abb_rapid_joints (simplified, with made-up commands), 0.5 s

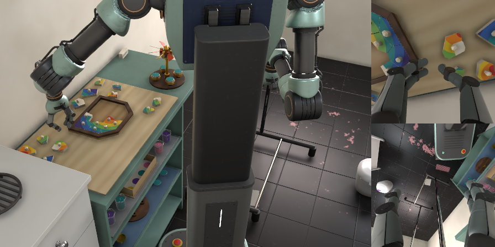R joints -29 2 127 2 -99 -89, 258 -241 969, 0 0 -100, 0 100 0, 126, tips 0 -75 146, 12 74 147, -12 74 147. L joints -21 50 77 57 -58 -65, 294 557 876, 5 -2 -100, -61 79 -5, 19, tips 0 19 145, 12 -18 147, -12 -17 147. Torso joints 931. Base. Camera -1055 220 1955, 77 -9 -63, -10 -99 1
T_ROB_R: MoveAbsJ [-28.8,2.0,127.4,1.8,-98.6,-88.8], v10, fine, tool0;
T_ROB_R: g_MoveTo 126.1;
T_ROB_R: Set_thumb [0.0,-74.9,145.6];
T_ROB_R: Set_index [11.5,73.6,146.7];
T_ROB_R: Set_middle [-11.5,73.6,146.7];
T_ROB_L: MoveAbsJ [-21.4,50.4,77.2,57.4,-58.0,-64.5], v10, fine, tool0;
T_ROB_L: g_MoveTo 19.0;
T_ROB_L: Set_thumb [0.0,18.6,145.2];
T_ROB_L: Set_index [11.5,-17.9,146.5];
T_ROB_L: Set_middle [-11.5,-17.2,146.7];
Set_torso [931.3];
Set_base [0.0,0.0,0.0];

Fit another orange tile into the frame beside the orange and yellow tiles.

T_ROB_R: MoveAbsJ [-28.8,2.1,127.4,1.9,-98.6,-88.7], v10, fine, tool0;
T_ROB_L: MoveAbsJ [-21.0,55.7,55.1,73.2,-48.6,-55.3], v300, fine, tool0;
T_ROB_L: g_MoveTo 19.4;
T_ROB_L: Set_thumb [0.0,18.5,145.1];
T_ROB_L: Set_index [11.5,-18.5,146.5];
T_ROB_L: Set_middle [-11.5,-16.9,146.7];
Set_base [0.1,0.0,0.0];
